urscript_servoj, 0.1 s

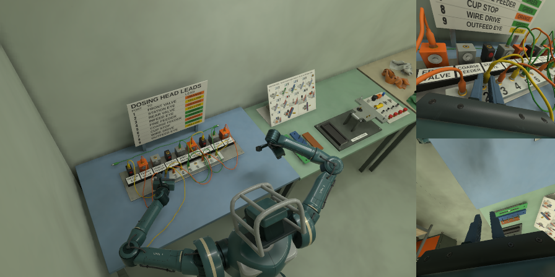R joints 129 52 -113 101 -84 111 -49, 440 -351 208, 1 -41 -91, 100 0 1, 20. L joints 70 63 -83 106 -156 26 61, 608 234 66, 86 -33 -38, -36 -93 1, 13. Torso joints 308. Base. Camera -248 413 1451, 57 -28 -77, -36 -93 7
servoj([2.2524, 0.9109, -1.9725, 1.7610, -1.4745, 1.9318, -0.8606]) # right
rq_move(209) # right
servoj([1.2158, 1.0940, -1.4466, 1.8548, -2.7312, 0.4541, 1.0610]) # left
rq_move(225) # left
set_torso([0.308])
set_base([0.000, 0.000, 0.0000])

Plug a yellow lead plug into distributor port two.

servoj([1.2013, 1.0843, -1.4331, 1.8708, -2.7514, 0.4773, 1.0766]) # left
rq_move(236) # left
